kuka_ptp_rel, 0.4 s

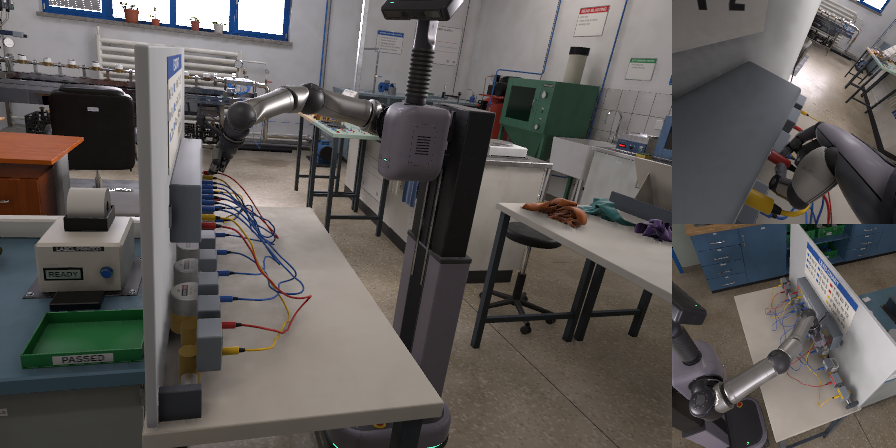R joints 103 -5 65 50 87 92 -24, 622 18 1034, 41 14 -90, -9 -98 -19, 1, tips 12 30 90, 15 48 92, 5 38 52, -8 36 47. Torso joints 820. Base. Camera 641 1286 1352, -28 -90 -32, -96 26 10

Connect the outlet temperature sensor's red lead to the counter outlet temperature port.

PTP_REL {A1 -0.07, A2 -0.10, A3 -0.02, A4 -0.46, A5 -0.03, A6 -0.05, A7 -0.33}
GRIP(0.0)
